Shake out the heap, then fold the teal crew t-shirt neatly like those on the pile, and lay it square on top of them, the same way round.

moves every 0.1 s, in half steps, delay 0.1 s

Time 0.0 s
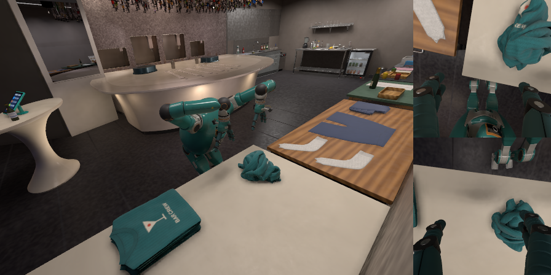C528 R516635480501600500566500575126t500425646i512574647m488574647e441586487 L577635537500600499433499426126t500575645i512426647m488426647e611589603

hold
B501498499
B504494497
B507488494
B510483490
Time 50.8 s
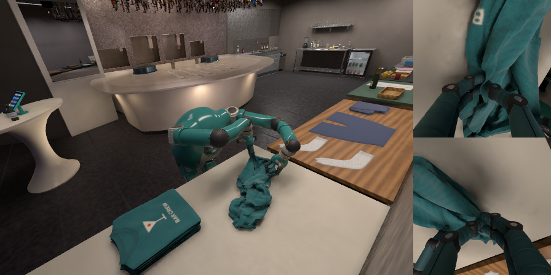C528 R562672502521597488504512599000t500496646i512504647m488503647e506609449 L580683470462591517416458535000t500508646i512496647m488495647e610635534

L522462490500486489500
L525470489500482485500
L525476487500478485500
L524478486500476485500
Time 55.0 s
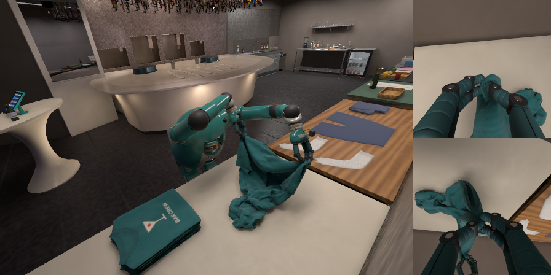C528 R542626492541586470557502582000t500496646i512505647m488502646e480579444 L599627420516577439408488461000t500508646i512496647m488495647e600609525

R463444470493508490500 L469444462481500505500
R462446468491508490500 L469446462481500503500
R462446468493508490500 L469444462481498503500
R460444467493508490500 L466444463481500503500
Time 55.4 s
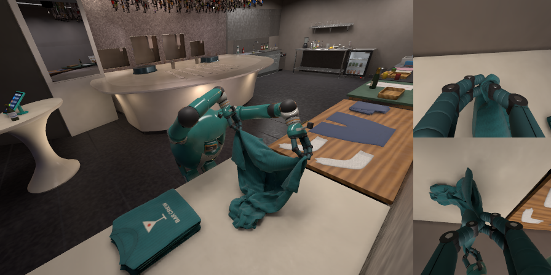C528 R534614485546581463562502579000t500496646i512505647m488502646e468575442 L592614412514569428409480463000t500508646i512497647m488495647e596605520

R460446467493508490500 L467446461481500503500
R464450469493506490500 L469448462483500504500
R470460474494506493500 L472460470488500503500
R479472482496504494500 L480472480491500500500
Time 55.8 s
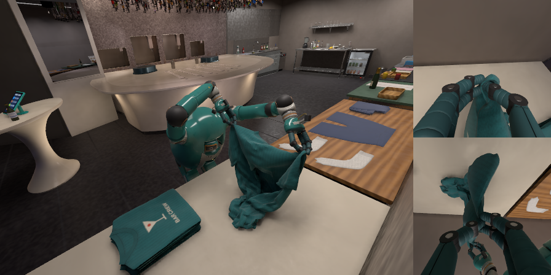C528 R525603478549576457565500576000t500496646i512505648m488502646e458573440 L585602404512559420410473466000t500508646i512497647m488495647e589602515

R491486492 L493486490
L499494497
hold
hold
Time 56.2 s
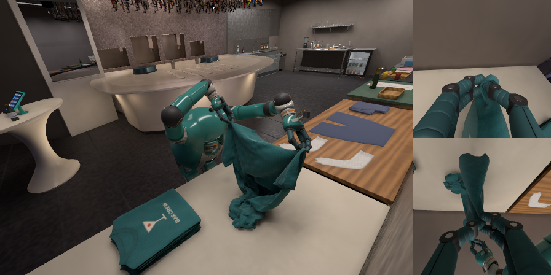C528 R523600476550574456566500575000t500496646i512505648m488502646e456573440 L583600402512557419410472467000t500508646i512497647m488495647e588601514

hold
hold
hold
L502500501
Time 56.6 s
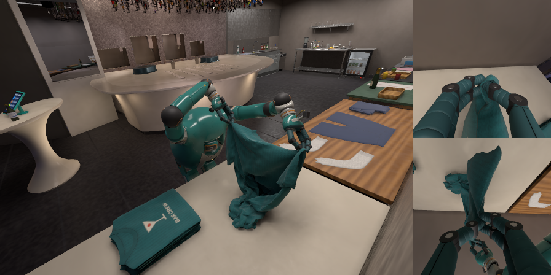C528 R523600476550574456566500575000t500496646i512505648m488502646e456573440 L583600402512557419410472467000t500508646i512497647m488495647e588601515

R502498501 L504500502500498500500 B500500498
L507500505 B500501497
R503500503500498500500 L508500508500498500500 B500501496
R505500504 L511500509 B500501494
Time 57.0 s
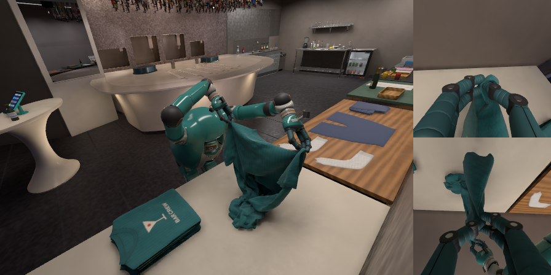C528 R523600476550574455567500575000t500496646i512505648m488502646e456573441 L583600402512557419410473467000t500508646i512497647m488495647e589601515

R507500505500498500500 L513500510500496500500 B500501493
R507500505500496500500e498496504 L513500510 B501501492
R507500505500496500500 L519500513500496500500 B501501490
R507500503501496498500 L520500515500496500500 B500501489
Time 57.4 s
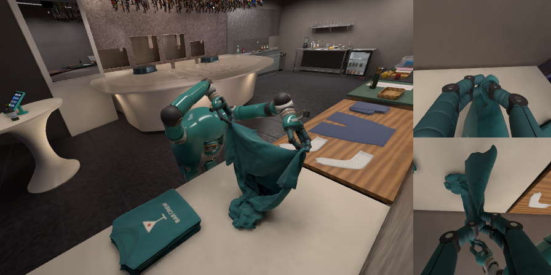C528 R524600476550574456566500575000t500496646i512505648m488502646e454573442 L583600402512557419410472467000t500508646i512497647m488495647e591601514

R510500507501494498500 L521500518500496500500 B500502488
R509500508500494500500 L524498519500494500500 B501502487
R511500509500494500500 L528500521500494500500 B501502485
R514500508500494500500 L531502520500494500500 B501502484
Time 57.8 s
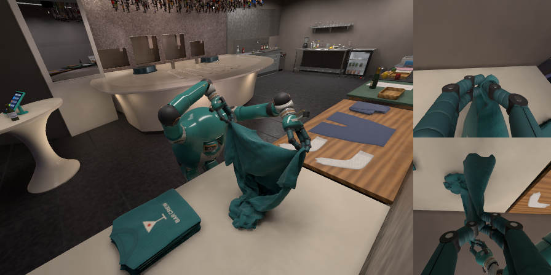C528 R524600476550574456566500575000t500496646i512505648m488502646e451573443 L583600402512557419410472467000t500508646i512497647m488495647e594602513

R514498508500494500500 L528500521500494500500 B501502484
R513498510498494499500 L531498524500492500500 B500502483
R513500510499492497500 L534500528500492500500 B500502482
R515500511501492498500 L534500528500492500500 B501503480
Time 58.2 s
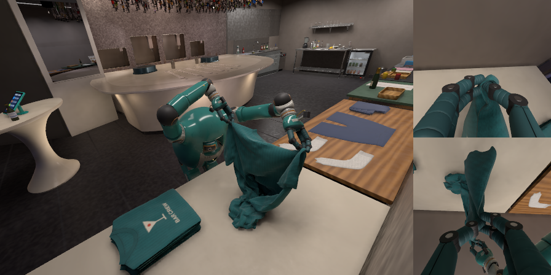C528 R523600476550574455566500575000t500496646i512505648m488502646e449573445 L583600402512557419410472467000t500508646i512497647m488495647e597602512

R515500511500492500500 L535498529500492500500 B501503480
R517500510500492500500 L538500528500492500500 B501503479
R517500512500492500500 L539500530500492500500 B501503479
R516500514500492500500 L538500532500490500500e525496533 B501503478
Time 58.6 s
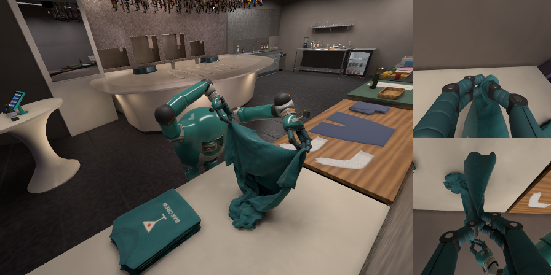C528 R524600476550574455566500575000t500496646i512505648m488502646e446574447 L583600402512557419410472467000t500508646i512497647m488495647e601603510

R519500513500490500500 L540500533500490500500 B501503477
R519500513500490500500 L542498534500492500500 B501503476
R519500513501492498500 L543500532500490500500 B501503476
R519500513501490498500 L543500532500490500500 B501503476
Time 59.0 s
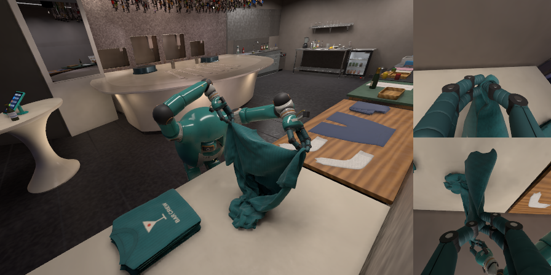C528 R523600476550574455566500575000t500496646i512505648m488502646e443574450 L583600402512557419410472467000t500508646i512497647m488495647e605602509

R519500513500490500500 L542500534500490500500 B501503476
R518498514500490500500 L544500535500490500500 B501503476
R520498515500490500500 L546500535500490500500 B501503475
R520500513500490500500 L544500535502490501500 B501503475
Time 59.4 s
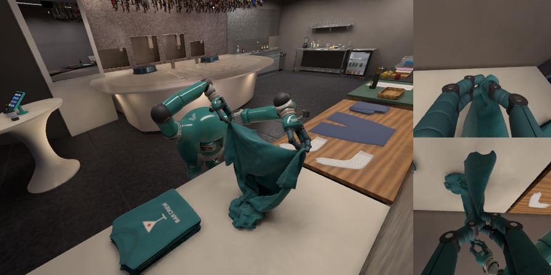C528 R523600476550574456566500575000t500496646i512505648m488502646e440574453 L583600402512557419410472467000t500508646i512497647m488495647e608603507

R520500513500490500500 L544500535502490501500 B502503475
R519500513501490498500 L544498535500490500500 B502503476
R519500513501492498500 L544500535500490500500 B501504476
R519500513500492500500 L542500534500490500500 B501504476
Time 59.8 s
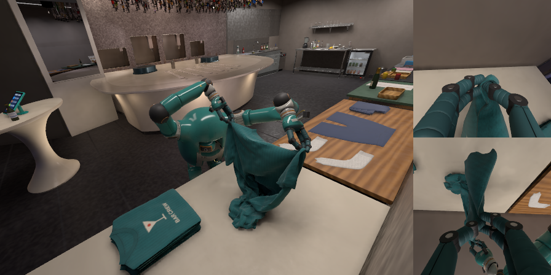C528 R523600476550574456566500575000t500496646i512505648m488502646e438575456 L583600402512557419410472467000t500508646i512497647m488495647e611603504

R520500515500490500500e511496505 L542500534500490500500 B501503476
R519500513500490500500 L543500532500492500500 B501503476
R515500511500490500500 L538500532500492500500 B501503477
R516498514498490499500 L540498533500490500500 B501503478
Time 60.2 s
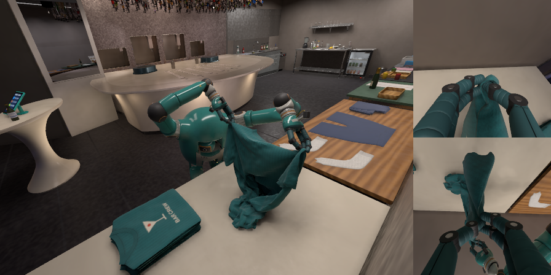C528 R523600476550574456567500575000t500496646i512505648m488502646e435575460 L583600402512557419410472467000t500508646i512497647m488495647e614604502

R519500513500492500500 L539500530500490500500 B501503478
R517500512501492498500 L537500530500492500500 B501503478
R515500511501492498500 L536500527500492500500 B501502480
R515500511500492500500 L534498526500492500500 B501502481
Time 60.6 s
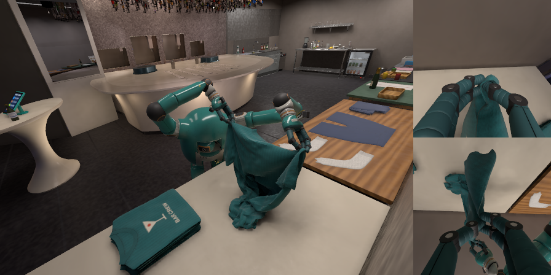C528 R523600476550574455567500575000t500496646i512505648m488502646e433575463 L583600402512557419410472467000t500508646i512497647m488495647e616604500

R513500510500494500500 L533498525500492500500 B501502481
R514500508500494500500 L533500525500494500500e515496531 B500503482
R514498508500492500500 L531500524500494500500e515496531 B500503483
R513498510500494500500 L529500524500494500500e511496525 B501502484
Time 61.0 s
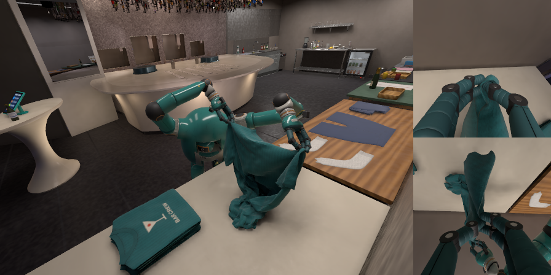C528 R523600476550574455567500574000t500496646i512505648m488502646e431575466 L583600402512557419410472467000t500508646i512497647m488495647e617604499

R511500509500494500500 L524502519502494501500 B501502485
R509502504500494500500 L521500516502494501500 B501502487
R510500507501496498500 L523498517500494500500 B500501488
R509498508499496497500 L521500516 B500501489
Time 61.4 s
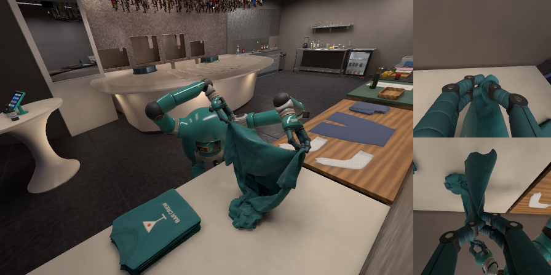C528 R523600476550575456567500575000t500496646i512505648m488502646e430575468 L582600401512558419410472467000t500508646i512497647m488495647e618604498

R506498507498496499500 L518498514501496498500 B500501490
R505500504500496500500 L515500511500496500500 B501501491
R505500502 L514500508 B501501492
R505500502500498500500 L512500507500498500500 B500501494
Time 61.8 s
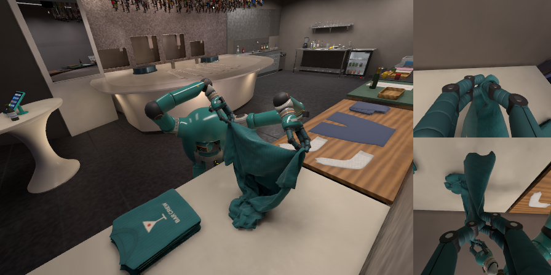C528 R523600476550574455567500574000t500496646i512505648m488502646e429576469 L582600401511557419410472467000t500508646i512497647m488495647e618604497

R505500504500498500500 L508500508 B500501496
R503500503 L504500506500498500500 B500501497
L503500503 B500500498
hold
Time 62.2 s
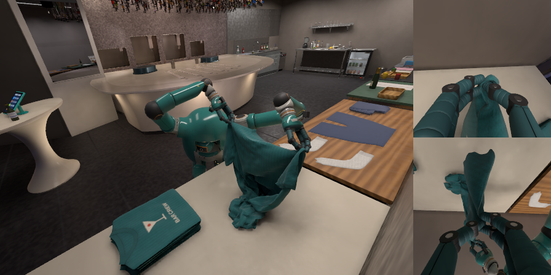C528 R523600476550574455567500574000t500496646i512505648m488502646e429576470 L582600402512558419410472467000t500508646i512497647m488495647e619604497

hold
hold
hold
hold
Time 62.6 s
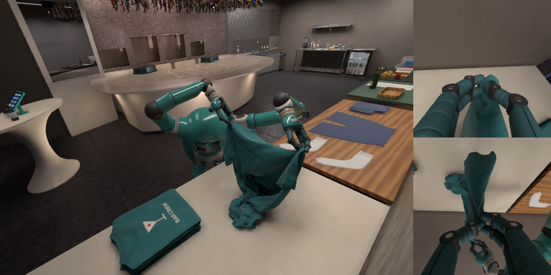C528 R523600476550574455567500574000t500496646i512505648m488502646e429576470 L582600402512558419410472467000t500508646i512497647m488495647e619604497

hold
hold
hold
hold
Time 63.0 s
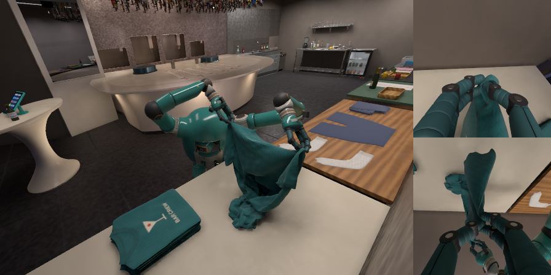C528 R523600476550574455567500574000t500496646i512505648m488502646e429576470 L582600402512558419410472467000t500508646i512497647m488495647e619604497

hold
hold
hold
hold
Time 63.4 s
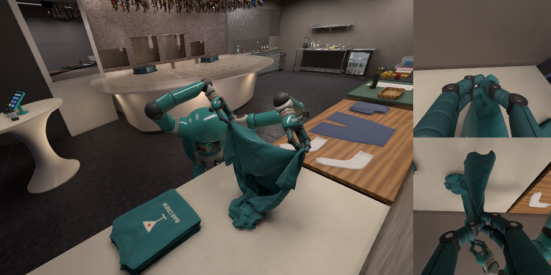C528 R523600476550574455567500574000t500496646i512505648m488502646e429576470 L582600402512558419410472467000t500508646i512497647m488495647e619604497

hold
hold
hold
hold
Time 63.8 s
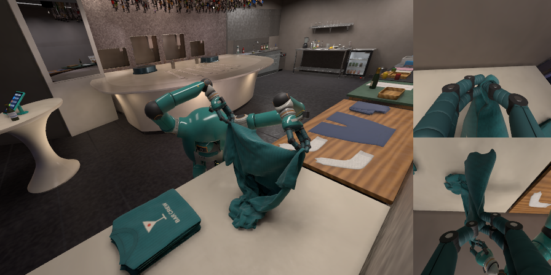C528 R523600476550574455567500574000t500496646i512505648m488502646e429576470 L582600402512558419410472467000t500508646i512497647m488495647e619604497

hold
hold
hold
hold
hold
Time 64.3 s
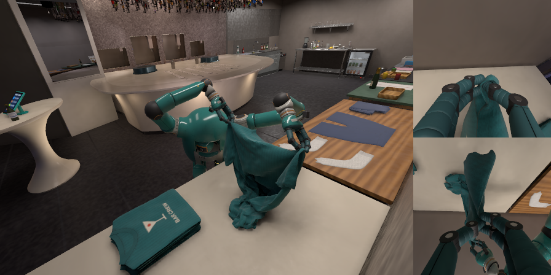C528 R523600476550574455567500574000t500496646i512505648m488502646e429576470 L582600402512558419410472467000t500508646i512497647m488495647e619604497

hold
hold
hold
hold
hold
